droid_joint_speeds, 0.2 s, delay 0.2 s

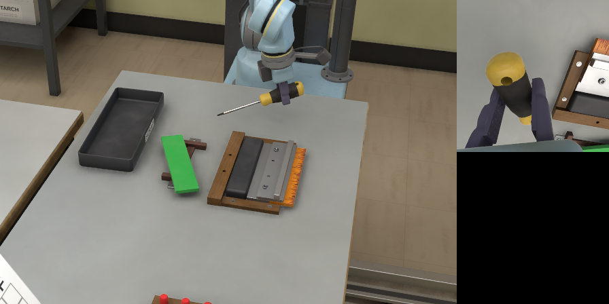R joints 1 10 12 122 -4 60 53, 416 101 81, -8 19 -98, 91 41 1, 30. Torso joints 411. Camera 1795 258 903, -80 -16 -57, -21 98 3

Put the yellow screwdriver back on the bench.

[-0.26, 0.05, -0.02, 0.42, -0.37, -0.60, 0.83, 1.00, 0.000]
